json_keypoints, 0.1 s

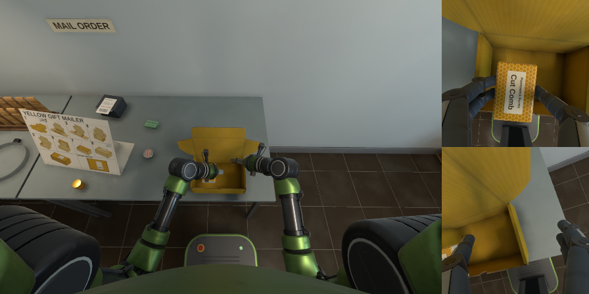R 448 -125 162, 39 5 -92, -22 -96 -15, 126, tips 0 -75 145, 12 74 147, -12 74 147. L 426 51 129, 34 -1 -94, -2 -100 0, 53, tips 0 35 145, 12 -35 146, -12 -35 147. Base. Head 0 60. Camera 99 0 924, 50 0 -87, 0 -100 0
{"right": {"points": [400.4, -130.3, 271.7, 463.9, -54.1, 172.2, 431.3, -194.9, 150.9], "thumb": [0.0, -75.2, 145.2], "index": [11.5, 73.8, 146.5], "middle": [-11.5, 73.9, 146.8]}, "left": {"points": [385.1, 52.2, 241.6, 425.3, 15.0, 128.7, 427.0, 87.9, 128.9], "thumb": [0.0, 34.7, 145.1], "index": [11.5, -35.2, 146.4], "middle": [-11.5, -35.3, 146.8]}, "base": [0.0, 0.0, 0.000], "head": [-0.002, 1.048]}

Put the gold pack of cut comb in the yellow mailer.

{"right": {"points": [400.3, -130.0, 271.7, 463.8, -53.9, 172.2, 431.2, -194.7, 150.9], "thumb": [0.0, -74.6, 145.3], "index": [11.5, 74.4, 146.0], "middle": [-11.5, 74.4, 146.3]}, "left": {"points": [384.3, 50.7, 199.1, 424.6, 21.4, 86.1, 425.5, 79.3, 86.3], "thumb": [0.0, 21.5, 142.7], "index": [11.5, -23.9, 144.5], "middle": [-11.5, -24.7, 144.8]}, "base": [0.0, 0.1, 0.000]}
